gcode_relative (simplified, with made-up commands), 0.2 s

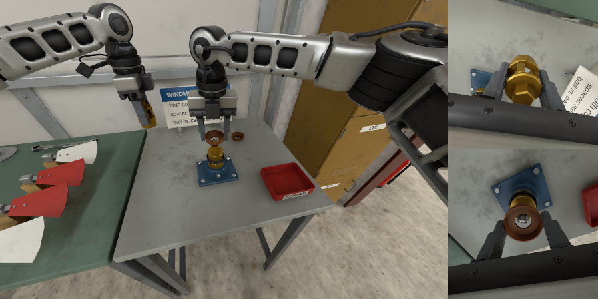R 471 11 151, 1 0 -100, 0 -100 0, 53. L 531 211 183, 0 -1 -100, 98 19 0, 43. Base. Head -2 40. Camera 125 -3 395, 76 -3 -65, -4 -100 0

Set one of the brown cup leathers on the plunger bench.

T1 G91 G1 X-21.5 Y-13.5 Z14.2 A0.0 B0.0 C0.0 S51.0
T2 G91 G1 X0.0 Y0.0 Z0.0 A0.0 B0.0 C0.0 S34.3
